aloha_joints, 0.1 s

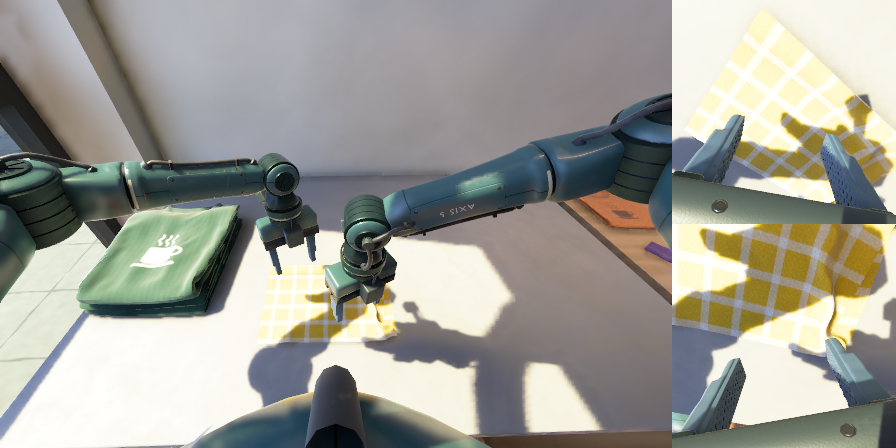R joints 102 19 -116 110 -87 66 61, 377 -40 899, 1 1 -100, 45 -89 0, 71. L joints 89 26 -101 86 96 -79 -93, 483 89 901, -9 -5 -99, 46 -89 1, 68. Torso joints 400. Base. Head 0 41. Camera 113 0 1336, 75 0 -66, 0 -100 0
[1.550, 0.449, -1.756, 1.497, 1.670, -1.373, -1.630, 0.62, 1.775, 0.340, -2.017, 1.926, -1.524, 1.145, 1.063, 0.64, 0.400, 0.000, 0.000, 0.000, -0.001, 0.722]

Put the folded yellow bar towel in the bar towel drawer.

[1.521, 0.361, -1.753, 1.389, 1.650, -1.370, -1.794, 0.64, 1.744, 0.281, -2.017, 1.876, -1.541, 1.130, 1.232, 0.64, 0.400, 0.000, 0.000, 0.000, -0.001, 0.723]
